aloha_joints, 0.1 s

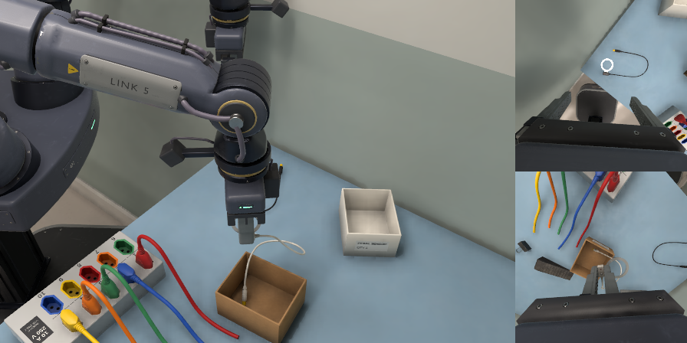R joints 15 37 8 69 -26 73 -8, 557 -356 153, 0 -1 -100, -11 99 -1, 11. L joints -30 46 0 70 -18 75 37, 514 -12 189, 0 0 -100, 0 -100 0, 110. Torso joints 460. Camera 596 -797 670, -3 74 -67, 100 4 -1
[-0.525, 0.798, 0.002, 1.228, -0.315, 1.309, 0.640, 1.00, 0.263, 0.639, 0.138, 1.199, -0.459, 1.273, -0.136, 0.10, 0.460]

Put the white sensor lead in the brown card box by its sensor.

[-0.525, 0.798, 0.002, 1.229, -0.315, 1.309, 0.640, 1.00, 0.227, 0.639, 0.072, 1.228, -0.413, 1.238, 0.170, 0.00, 0.460]
